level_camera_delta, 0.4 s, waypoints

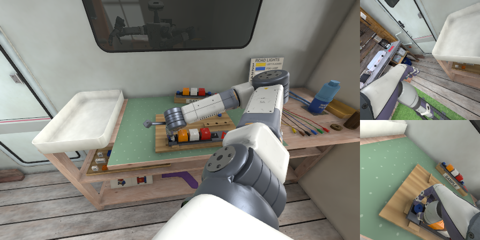R -47 499 489, 0 100 1, -13 -1 99, 4, tips 4 31 124, 26 56 125, 6 45 70, -10 42 62, -22 41 56. L -493 295 210, 0 100 0, 86 0 -52, 96, tips 15 12 123, 21 -106 124, 4 -106 125, -13 -107 122, -28 -104 102. Base. Head -59 39. Camera 553, 0 63 78, 100 0 0

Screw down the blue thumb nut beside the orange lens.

R500500501500500500496t514507497i491496498m500500500r500500500l500500500 L500500500 B500500500
